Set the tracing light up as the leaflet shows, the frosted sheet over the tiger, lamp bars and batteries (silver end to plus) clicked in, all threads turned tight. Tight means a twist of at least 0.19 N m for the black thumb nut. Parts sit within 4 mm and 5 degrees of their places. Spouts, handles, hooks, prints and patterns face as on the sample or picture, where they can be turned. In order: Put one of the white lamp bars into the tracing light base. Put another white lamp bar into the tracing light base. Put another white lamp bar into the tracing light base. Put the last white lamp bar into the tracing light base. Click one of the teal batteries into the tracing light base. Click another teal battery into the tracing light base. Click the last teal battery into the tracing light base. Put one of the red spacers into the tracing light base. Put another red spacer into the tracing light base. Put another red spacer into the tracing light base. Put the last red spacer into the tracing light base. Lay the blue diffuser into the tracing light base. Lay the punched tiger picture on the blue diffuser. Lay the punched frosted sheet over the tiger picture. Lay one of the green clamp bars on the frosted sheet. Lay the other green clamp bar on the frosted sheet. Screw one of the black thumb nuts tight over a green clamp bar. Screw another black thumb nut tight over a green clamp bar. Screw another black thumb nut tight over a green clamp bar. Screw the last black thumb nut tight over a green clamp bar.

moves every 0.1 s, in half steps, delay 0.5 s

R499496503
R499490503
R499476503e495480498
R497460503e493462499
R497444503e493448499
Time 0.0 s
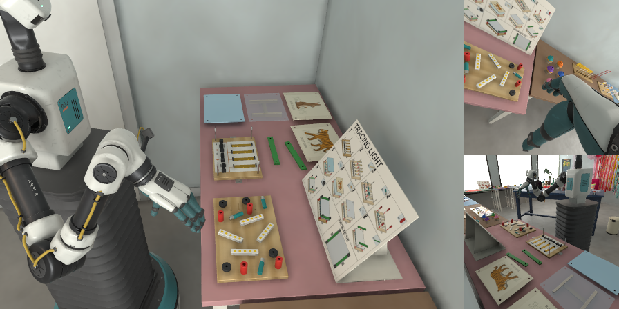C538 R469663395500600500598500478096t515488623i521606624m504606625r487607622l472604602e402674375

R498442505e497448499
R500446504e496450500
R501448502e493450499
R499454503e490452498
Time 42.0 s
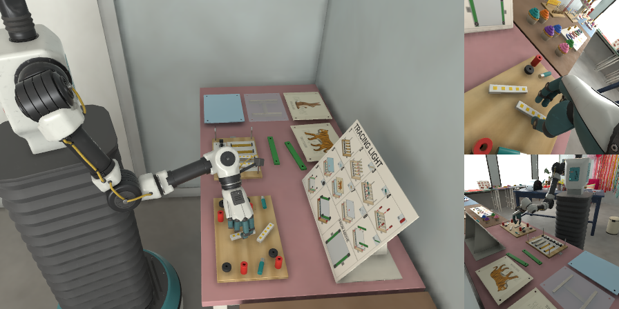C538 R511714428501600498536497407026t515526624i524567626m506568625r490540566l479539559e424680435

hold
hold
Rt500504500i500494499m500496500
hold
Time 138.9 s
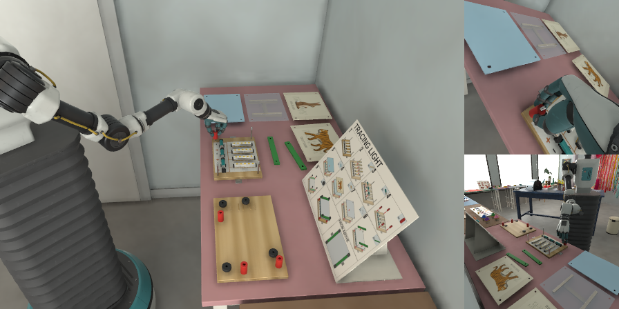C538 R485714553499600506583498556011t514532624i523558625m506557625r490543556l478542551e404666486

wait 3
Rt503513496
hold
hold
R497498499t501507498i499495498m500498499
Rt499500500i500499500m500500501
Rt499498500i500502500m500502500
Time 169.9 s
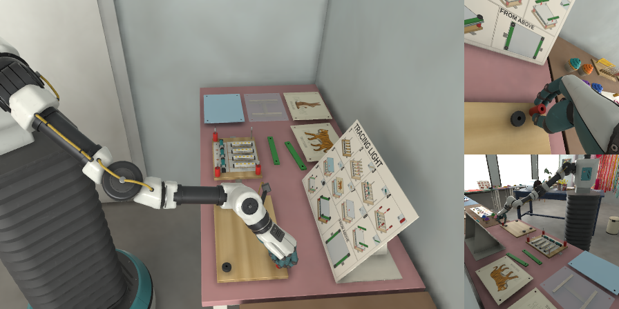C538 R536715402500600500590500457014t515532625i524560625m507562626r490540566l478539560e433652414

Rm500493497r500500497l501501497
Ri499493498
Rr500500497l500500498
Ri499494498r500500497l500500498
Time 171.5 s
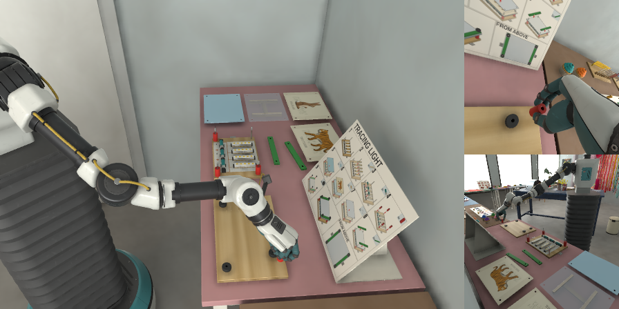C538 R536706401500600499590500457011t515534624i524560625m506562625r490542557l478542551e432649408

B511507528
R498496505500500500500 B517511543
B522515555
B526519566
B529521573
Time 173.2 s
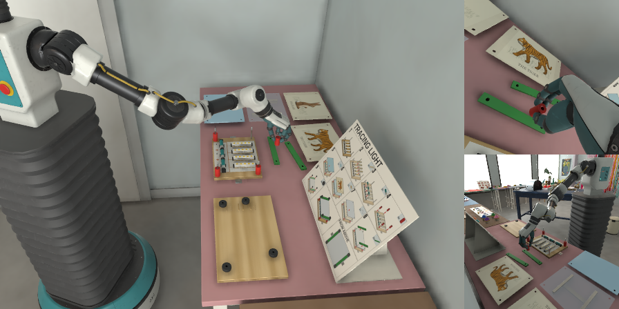C538 R545706542500600499600500506011t515534624i524560625m506562625r490542556l478542551e452649497

hold
hold
hold
hold
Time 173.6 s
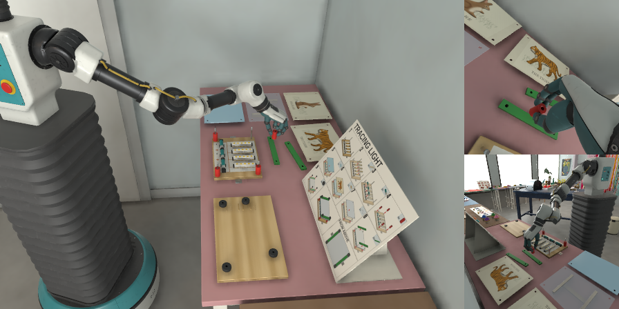C538 R545706545500600500600500508011t515534624i524560625m506562625r490542556l478542551e452649499

R477484507
R457474518
R433464527
R422462532
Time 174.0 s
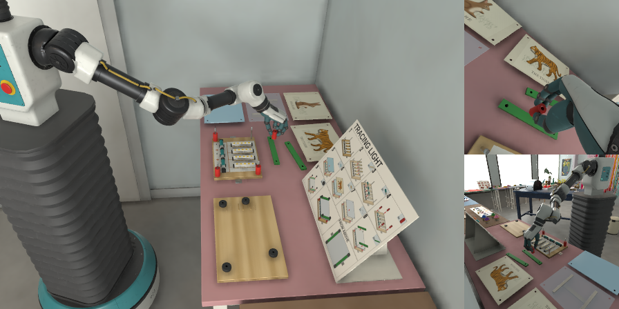C538 R544706546500600500600500508011t515534624i524560625m506562625r490542556l478542551e451649499

R421462535
R429466532
R445480525
R462494518
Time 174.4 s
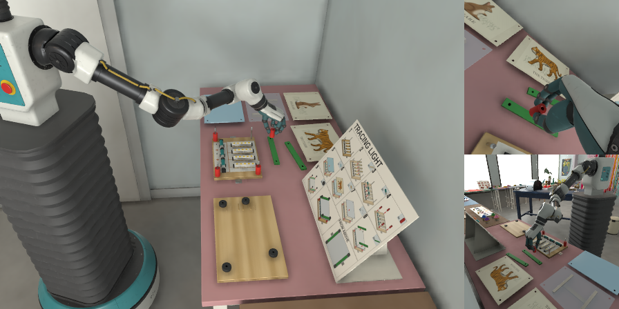C538 R541704547500600500600500508011t515534624i524560625m506562625r490542556l478542551e452648495

R478500509
hold
hold
R498496501
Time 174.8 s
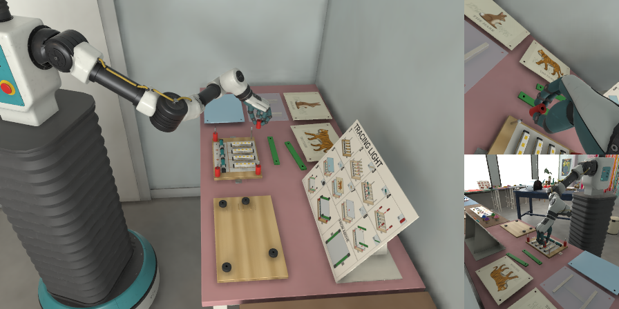C538 R527698553501600500600499508011t515534624i524560625m506562625r490542556l478542551e452646486

hold
hold
R496500502498500494500
R495502504498500490500
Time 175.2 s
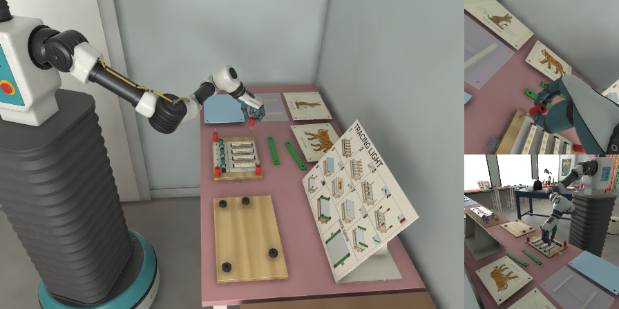C538 R522698556500600500600500508011t515534624i524560625m506562625r490542556l478542551e451647485

R495506504
R496506502498500496500
R497508499
R497508499
R498508501
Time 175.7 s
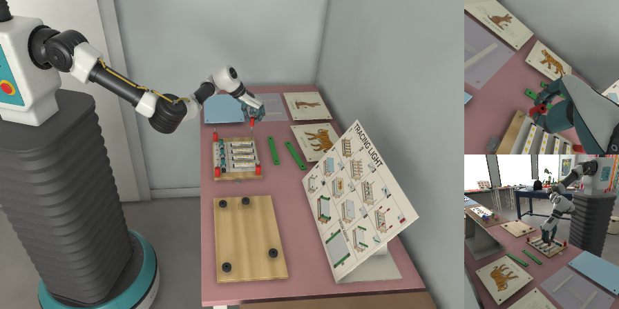C538 R522698556502600499600498508011t515534624i524560625m506562625r490542556l478542551e450649486

R498508501
R496506502
hold
Rt500511497i498493498r500501500
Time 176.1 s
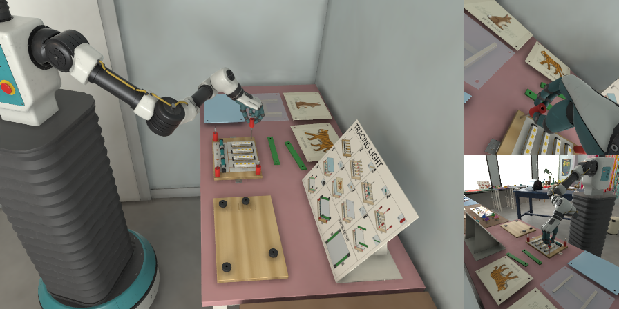C538 R522700556504600498600496508011t515534624i524560625m506562625r490542556l478542551e449651487

hold
hold
hold
hold
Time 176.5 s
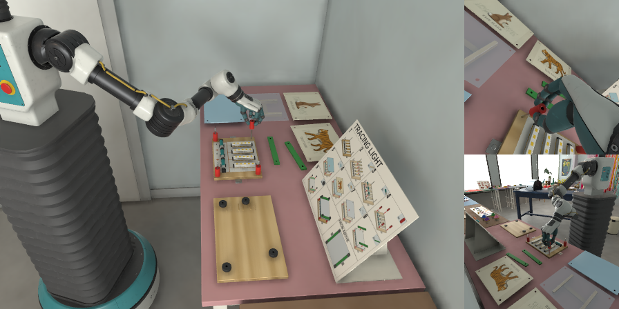C538 R522702556504600498600496508011t515534624i524560625m506562625r490542556l478542551e448652488

R500496500t502513496i499495498
hold
hold
hold
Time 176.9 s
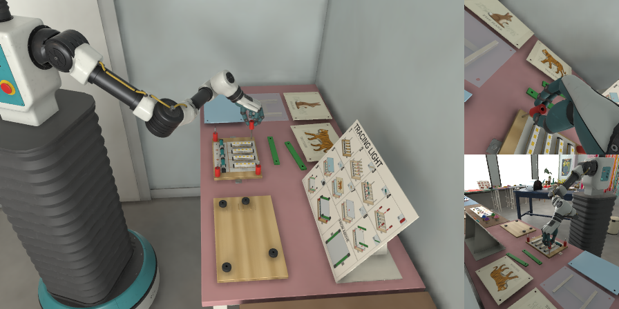C538 R522702556504600498600496508011t514534624i523559625m506561625r490543556l478542551e448652488

R497508499
R497522499
R497536499
R496542502
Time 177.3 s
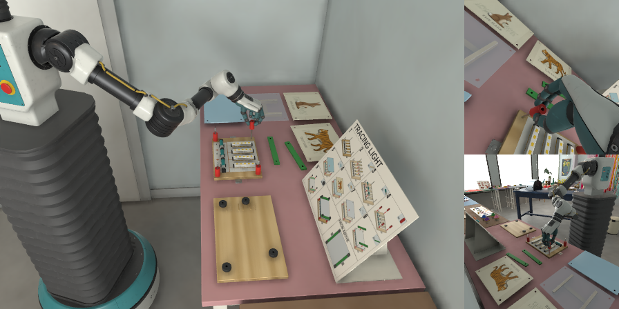C538 R522702556504600498600496508011t514534624i523559625m506561625r490543556l478542551e448652488

R498544501
R498540501
R498528501
R497516499
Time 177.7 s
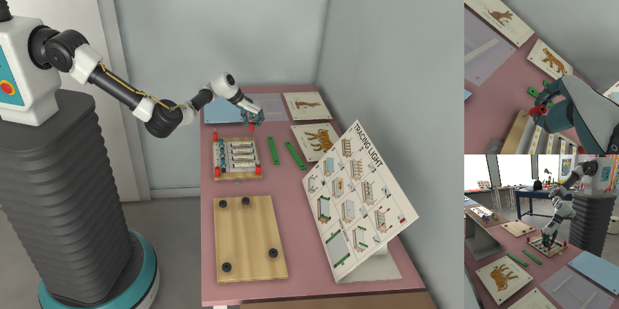C538 R522706556504600498600496508011t514534624i523559625m506561625r490543556l478542551e446655489

hold
hold
hold
R498498501t501506498i500497499m500496498
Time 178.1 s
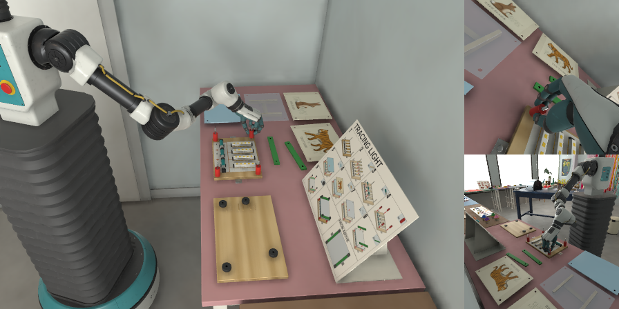C538 R522714556504600498600496508011t514534624i523559625m506561625r490543556l478542551e443659493

R498500501t499500500i500499500m500499500
Rt500498500i500502500m500502500
R497496499t500496500i500505500m500504500
R497476499t500496500m500505500
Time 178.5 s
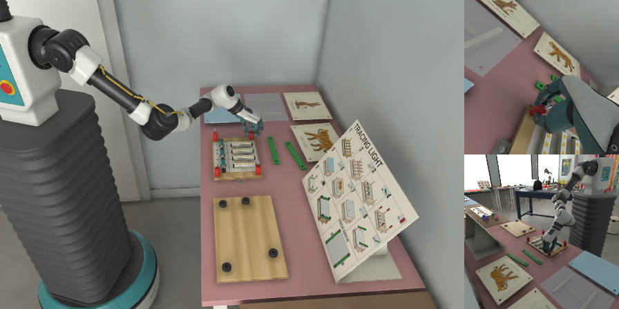C538 R522715556505600498600496508011t514534624i523559625m506561625r490543556l478542551e442660493

R498452501t500497500i500503500
R496424502t501498500i500502500m500501500r500498503l500499501
R494414502500496500500i500502500r500497504l501498505
R489418511499482503500t501499500r500498506l500499504
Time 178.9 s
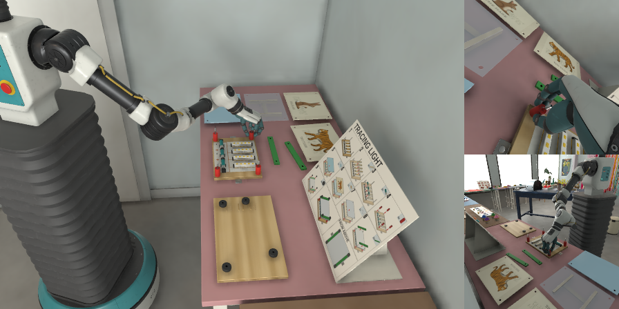C538 R522715556504600498600496508016t514531624i523561625m506563625r490543556l478542551e442660493

R482436518499470507500l500499503
R476460525498462510500l500500502
R474482526498460510500r500500502
R473496529498458510500r500500502l500500502
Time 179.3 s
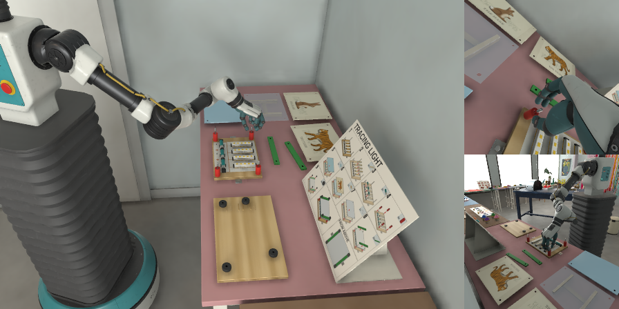C538 R522704557505600498600495509022t514528624i523565625m506567625r490541559l478540553e447654488

R475502528498460510500r500500502
R475504528497460508500r500500502l500500502
R475506528497460508500r500500502
R475506528497458508500
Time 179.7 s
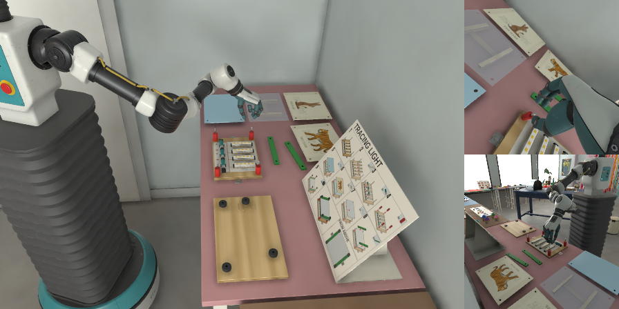C538 R518695561500600497595501531023t515528624i523566625m506566625r490540563l478540556e453644483

R475504528494460507500
R475504528494460507500l501499501
R472506527494460507500
R474504526493460505500
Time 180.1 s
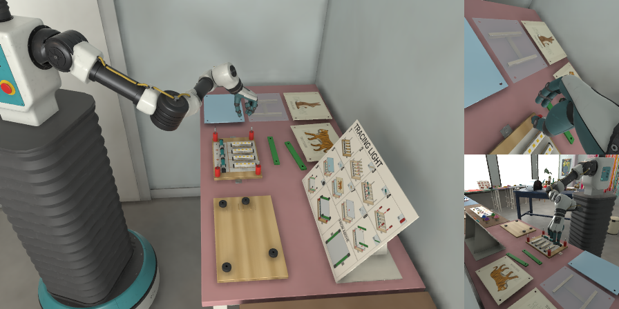C538 R513697566495600494583507556023t515528624i523566625m506566625r490540565l478540559e453644485

R472506527493458505500
R475504528493458503500
R473506529491458504500
R473504529491460504500
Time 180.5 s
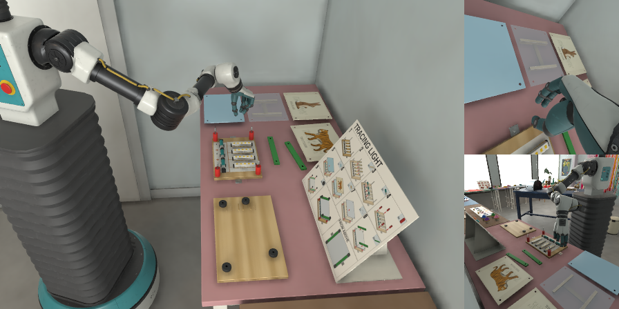C538 R508698571493599489564513576023t515528624i523566625m506566625r490540566l479539560e452647490

R473504529493460503500
R472504527492460501500
R471506525492460501500
R470506527490458502500
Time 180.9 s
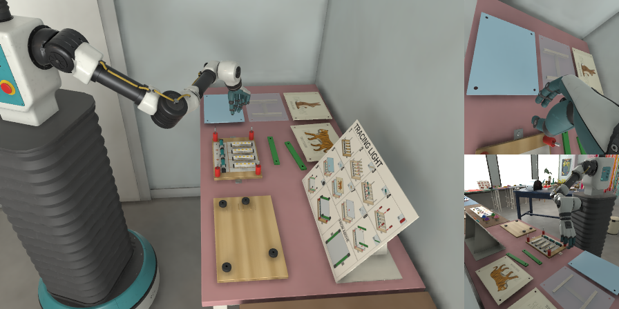C538 R504700576494598483543518589023t515528624i523566625m506566625r490540566l479539560e451650496

R472506527489458500500
R470504527491460499500
R471504525491460499500
R471504525491460499500
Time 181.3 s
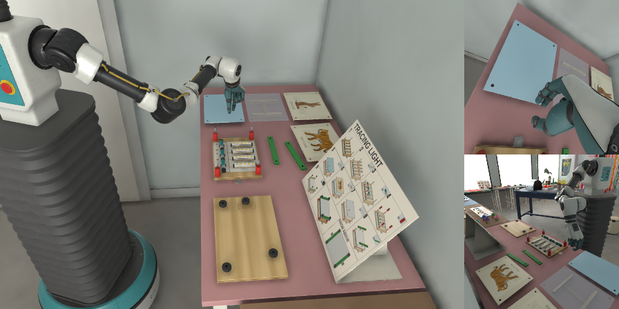C538 R499702582498597475514525596023t515528624i523566625m506566625r490540566l479539560e447654510

R469506526490458498500
R469506526492460497500
R469504526492460497500
R471504525492460497500
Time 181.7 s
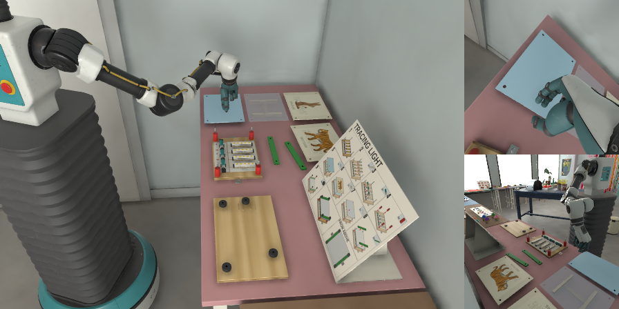C538 R494703587505595470487531594023t515528624i523566625m506566625r490540566l479539560e443655521

R471504523491458495500
R471504523493458494500
R469504524493458494500
R469506524493460494500
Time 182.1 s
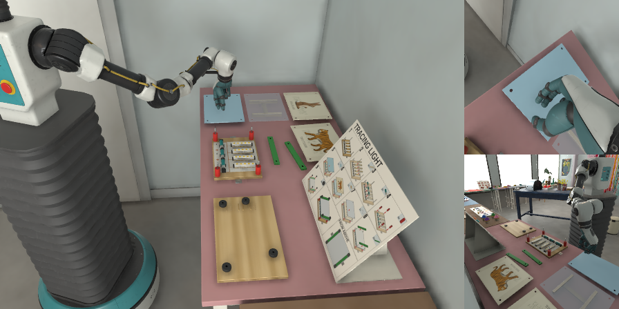C538 R489705592515593467463536585023t515528624i523566625m506566625r490540566l479539560e439654532

R471504523493460494500
R471504523492460492500
R471504523494460492500
R471506523494460492500
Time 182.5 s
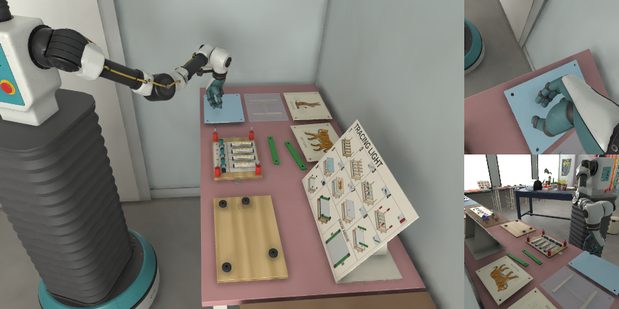C538 R485707597528591468442542570023t515528624i523566625m506566625r490540566l479539560e434653541

R470504521497460493500
R470504521497460493500
R471506519497462493500
R481502512498474494500
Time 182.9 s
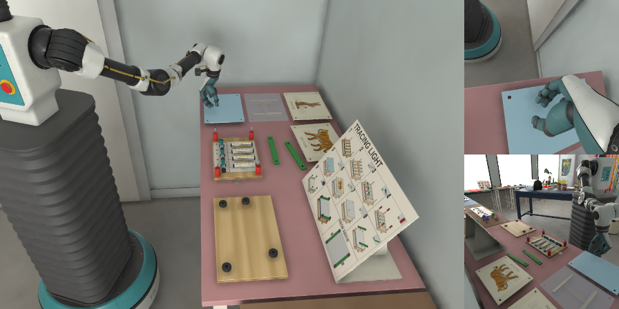C538 R480708602540588473427548549023t515528624i523566625m506566625r490540566l479539560e428652548

hold
R497496499
hold
hold
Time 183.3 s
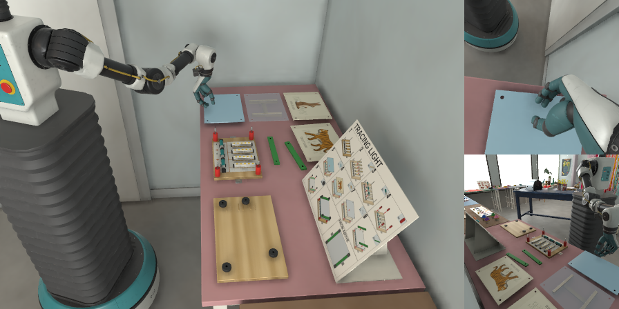C538 R475710607550585484419553527023t515528624i523566625m506566625r490540566l479539560e422653551

hold
hold
R497496497
hold
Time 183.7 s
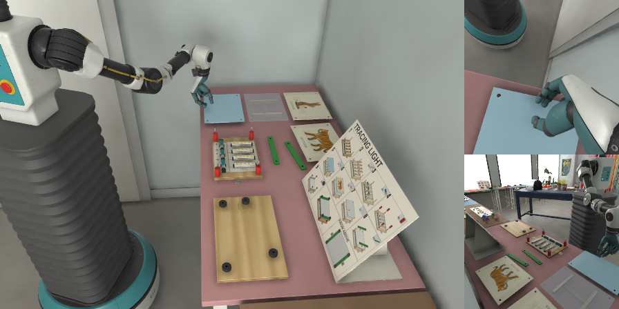C538 R474710608552584486419554523023t515528624i523566625m506566625r490540566l479539560e421653552

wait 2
R487500505498484496500
R476502516499470492500
R468506522498460490500
R472506520498460490500
R476510516499466492500
R482514514500474496500
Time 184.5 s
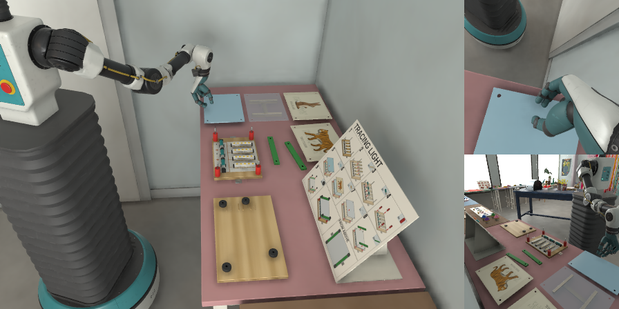C538 R474710608552584487419554521023t515528624i523566625m506566625r490540566l479539560e421654552

R490512506501486497500
hold
hold
hold
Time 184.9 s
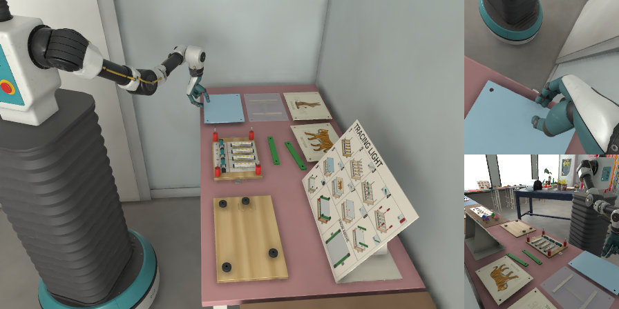C538 R469712613559581500419559499023t515528624i523566625m506566625r490540566l479539560e415656553

hold
R496502500
R496508500500498500500
R497514499
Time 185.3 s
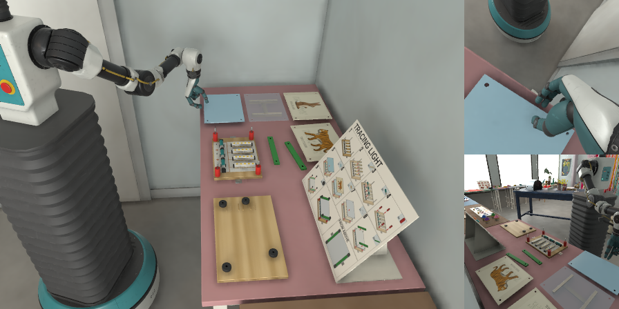C538 R468714614560580504420560494023t515528624i523566625m506566625r490540566l479539560e414657554

R501518497
R504518498
R504512498
R509504501
R513500499
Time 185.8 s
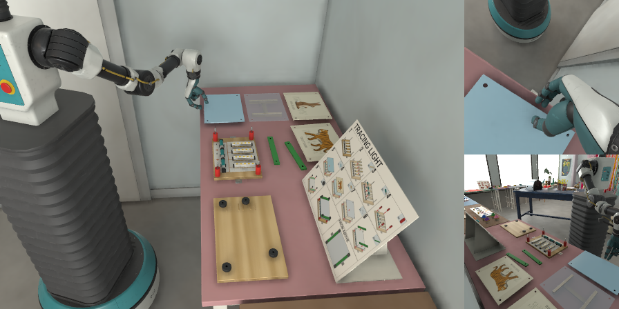C538 R468716615560580505420560494023t515528624i523566625m506566625r490540566l479539560e414656554

R517498499
R517496499
R514498498
hold
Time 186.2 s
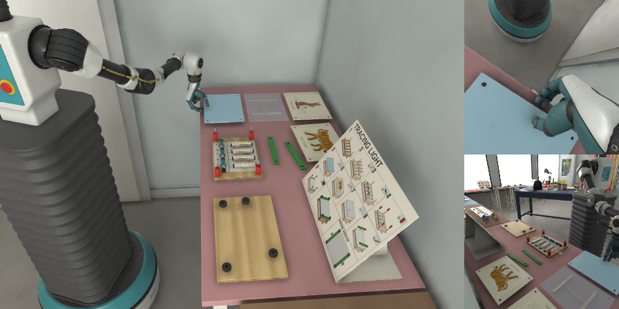C538 R469720615560580505420560493023t515528624i523566625m506566625r490540566l479539560e414655555

hold
Rm500502501
hold
Rt500505501i500497501m500496501
